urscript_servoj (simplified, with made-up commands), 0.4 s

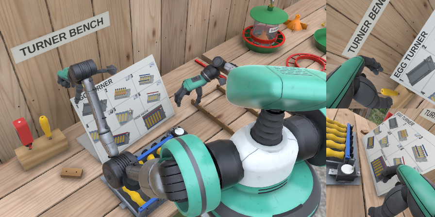R joints 62 25 -61 54 106 -67 -65, 565 -74 99, -8 21 -97, 20 96 19, 69, tips 15 5 124, 24 89 126, 6 88 125, -10 41 66, -21 39 60. L joints 44 19 10 103 8 -103 -13, 546 393 329, 11 23 -97, -99 -4 -12, 64, tips 15 -7 124, 23 -87 125, 6 -86 125, -10 -40 66, -21 -39 60. Torso joints 356. Base. Camera -401 447 1123, 66 -28 -70, -38 -93 1
right: servoj([1.0816, 0.4408, -1.0606, 0.9446, 1.8521, -1.1753, -1.1369])
right: rq_move(73)
right: set_thumb([0.015, 0.005, 0.124])
right: set_index([0.024, 0.089, 0.126])
right: set_middle([0.006, 0.088, 0.125])
right: set_ring([-0.010, 0.041, 0.066])
right: set_little([-0.021, 0.039, 0.060])
left: servoj([0.7688, 0.3376, 0.1718, 1.8046, 0.1371, -1.7903, -0.2348])
left: rq_move(84)
left: set_thumb([0.015, -0.007, 0.124])
left: set_index([0.023, -0.087, 0.125])
left: set_middle([0.006, -0.086, 0.125])
left: set_ring([-0.010, -0.040, 0.066])
left: set_little([-0.021, -0.039, 0.060])
set_torso([0.356])
set_base([0.000, 0.000, 0.0000])

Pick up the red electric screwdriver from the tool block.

right: servoj([1.0818, 0.4403, -1.0605, 0.9436, 1.8526, -1.1762, -1.1371])
right: rq_move(72)
right: set_ring([-0.010, 0.041, 0.067])
left: servoj([0.8601, 0.4404, 0.2970, 1.5136, 0.1849, -1.6934, -0.2786])
left: rq_move(83)
left: set_thumb([0.015, -0.008, 0.124])
left: set_ring([-0.010, -0.040, 0.067])
set_base([0.000, 0.000, -0.0004])
